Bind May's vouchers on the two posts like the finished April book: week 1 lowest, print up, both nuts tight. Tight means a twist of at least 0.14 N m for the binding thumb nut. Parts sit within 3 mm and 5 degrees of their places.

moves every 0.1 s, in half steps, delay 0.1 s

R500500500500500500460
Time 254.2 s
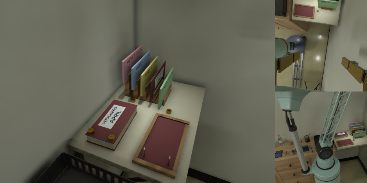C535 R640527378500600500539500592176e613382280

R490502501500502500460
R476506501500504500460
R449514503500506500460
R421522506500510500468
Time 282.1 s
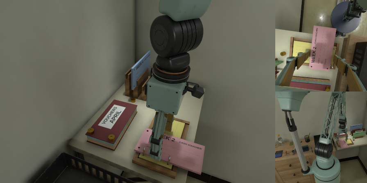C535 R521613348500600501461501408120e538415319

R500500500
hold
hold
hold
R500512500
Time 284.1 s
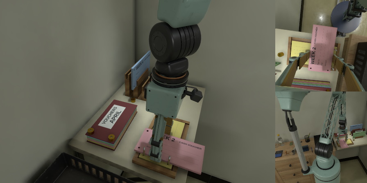C535 R521616347500600500461500408104e537418321

R501448498500490500500
R502440501500476500500
R502458501498456499500
R500484500498436499500
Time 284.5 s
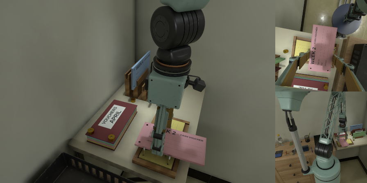C535 R521607348500600501469501405104e541411315

R500500504500428500500
R502500504500428500500
R502498504500430500500
R501500503500430500500
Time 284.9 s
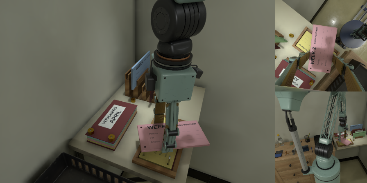C535 R521605348500600500519500402104e542410314

R501498503500430500500
R502500504501428498500
R502500504501428498500
R501500503500432500500
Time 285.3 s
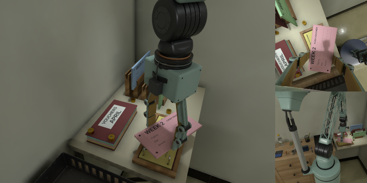C535 R521605349500600500567500426104e543410314

R501500503500448500500
R501500503500464500500
R500504500500480500500
R500506500
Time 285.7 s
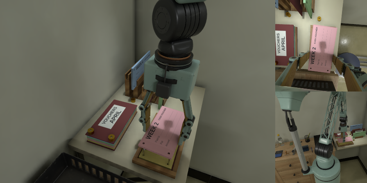C535 R521605349500600500591500458104e543410315

R500506500500498500500
hold
hold
hold
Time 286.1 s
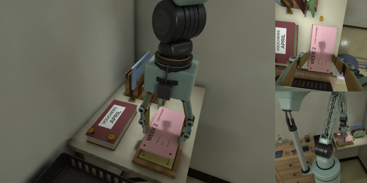C535 R521607349500600500592500462104e542411316

R500506500
R500514500
hold
hold
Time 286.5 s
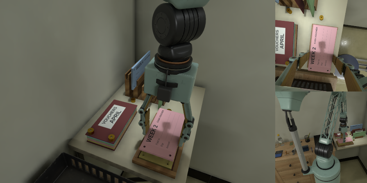C535 R522609349500600500592500462104e542412317

R500498500
hold
R500502500
R500514500
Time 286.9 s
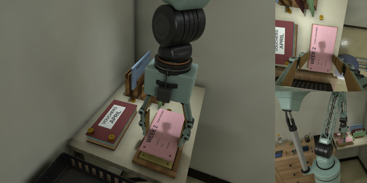C535 R522609349500600500592500462104e541412317

R500528500
R499536502
R500534500500500500513
R500522500
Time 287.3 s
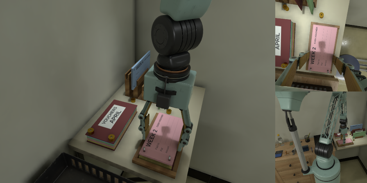C535 R521614349500600499592500462104e539416321

hold
hold
hold
hold
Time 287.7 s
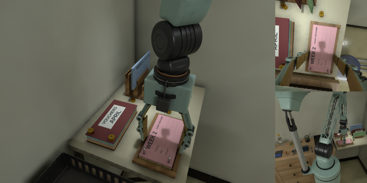C535 R521616349500600500592500462118e538418322

hold
hold
R499484502
R500468507500500500460
R503450530500500500460
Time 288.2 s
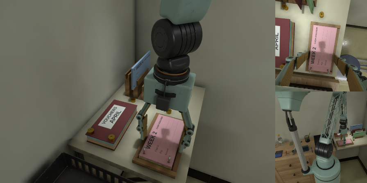C535 R521614350500600500592500462118e539417322

R504440559500500500460
R506438579
R504440589501500498460
R504444592501500498460
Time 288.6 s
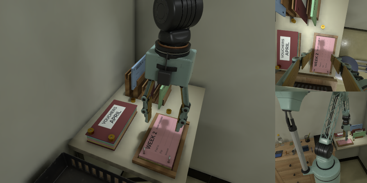C535 R522602362500600499592500462085e546411318

R505444590503500499460
R508446594503500499460
R509452595503500499468
R514462600
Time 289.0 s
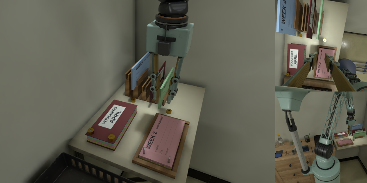C535 R523590382500600499592500462028e552410319

R517472602
R520486604
R523498604
R522512594
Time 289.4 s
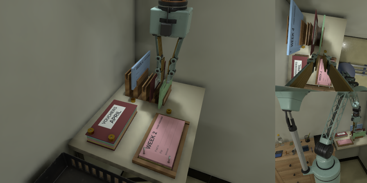C535 R527584404500600499593499462018e557414327

R520524578
R513532548
R505534519
R501522503
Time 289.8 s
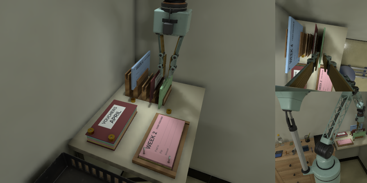C535 R531589417500600498593499462018e559423337

hold
hold
hold
R500512500
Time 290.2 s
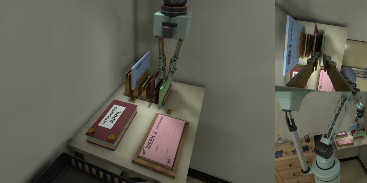C535 R531591417500600500592500462018e558424338

R500522500
R500528500
R501524498
R501516498
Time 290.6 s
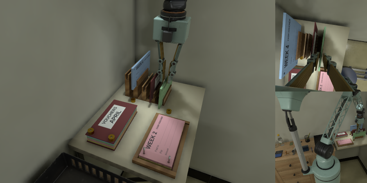C535 R531595417500600500592500462018e558426339

R500506500
hold
R500498500500500500482
hold
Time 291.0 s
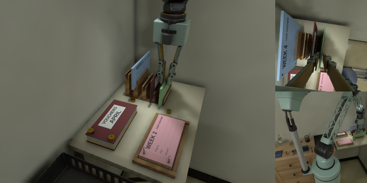C535 R531597417500600500592500462018e557427340

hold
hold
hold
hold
